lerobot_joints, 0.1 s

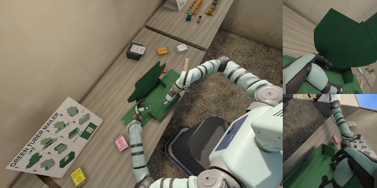R joints 65 41 -53 111 94 -76 7, 439 -4 124, 17 -1 -99, 5 100 0, 29, tips 13 11 91, 13 67 91, 5 37 63. L joints 37 48 -36 94 114 -36 64, 532 97 107, -12 -99 -9, -90 7 43, 56, tips 13 -5 105, 18 -74 106, 3 -74 105. Torso joints 242. Base. Camera 325 312 937, 30 -26 -92, -73 -68 -4
{"right_j1.pos": 65.4, "right_j2.pos": 41.5, "right_j3.pos": -53.2, "right_j4.pos": 111.4, "right_j5.pos": 93.7, "right_j6.pos": -76.2, "right_j7.pos": 6.9, "right_grip.pos": 35, "right_thumb_x.pos": 12.9, "right_thumb_y.pos": 11.0, "right_thumb_z.pos": 90.8, "right_index_x.pos": 13.1, "right_index_y.pos": 67.4, "right_index_z.pos": 91.3, "right_middle_x.pos": 4.8, "right_middle_y.pos": 36.9, "right_middle_z.pos": 62.6, "left_j1.pos": 36.6, "left_j2.pos": 48.1, "left_j3.pos": -36.3, "left_j4.pos": 94.1, "left_j5.pos": 114.0, "left_j6.pos": -36.4, "left_j7.pos": 64.1, "left_grip.pos": 70, "left_thumb_x.pos": 12.8, "left_thumb_y.pos": -5.0, "left_thumb_z.pos": 104.5, "left_index_x.pos": 18.1, "left_index_y.pos": -73.9, "left_index_z.pos": 105.6, "left_middle_x.pos": 3.2, "left_middle_y.pos": -73.8, "left_middle_z.pos": 105.5, "t1.pos": 242.0, "forward.pos": 0.0, "left.pos": 0.0, "turn_left.pos": 0.0}

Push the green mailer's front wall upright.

{"right_j1.pos": 68.8, "right_j2.pos": 36.6, "right_j3.pos": -56.1, "right_j4.pos": 110.1, "right_j5.pos": 97.0, "right_j6.pos": -77.6, "right_j7.pos": 14.2, "right_grip.pos": 36, "right_thumb_x.pos": 13.0, "right_thumb_y.pos": 11.1, "right_thumb_z.pos": 90.8, "right_index_x.pos": 13.0, "right_index_y.pos": 67.2, "right_index_z.pos": 91.2, "right_middle_x.pos": 4.7, "right_middle_y.pos": 36.6, "right_middle_z.pos": 63.2, "left_j1.pos": 36.5, "left_j2.pos": 47.6, "left_j3.pos": -36.3, "left_j4.pos": 92.9, "left_j5.pos": 115.5, "left_j6.pos": -37.5, "left_j7.pos": 63.8, "left_grip.pos": 74, "left_thumb_x.pos": 12.9, "left_thumb_y.pos": -5.0, "left_thumb_z.pos": 104.5, "left_index_x.pos": 18.2, "left_index_y.pos": -73.7, "left_index_z.pos": 106.0, "left_middle_x.pos": -2.6, "left_middle_y.pos": -79.0, "left_middle_z.pos": 105.0, "t1.pos": 241.4, "forward.pos": -0.1, "left.pos": 0.0, "turn_left.pos": 0.0}
